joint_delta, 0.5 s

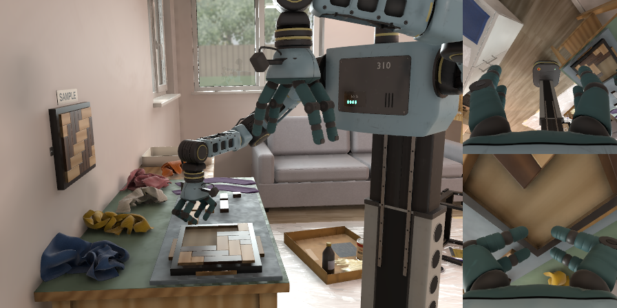R joints 3 48 -12 98 48 -88 5, 411 -386 54, 1 0 -100, 99 14 1, 28, tips 19 -22 109, 19 22 109, -19 23 109, -19 -22 109. L joints 104 20 -87 64 -82 102 -44, 560 108 396, 0 0 -100, 0 -100 0, 112, tips 19 66 131, 19 -66 131, -19 -66 131, -19 66 131. Torso joints 818. Camera 1074 537 491, -65 -74 -20, -75 66 -2

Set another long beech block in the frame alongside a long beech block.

R286502760478520531757500t500501500i500500500m500500500r500500500 L500499500498499500498500
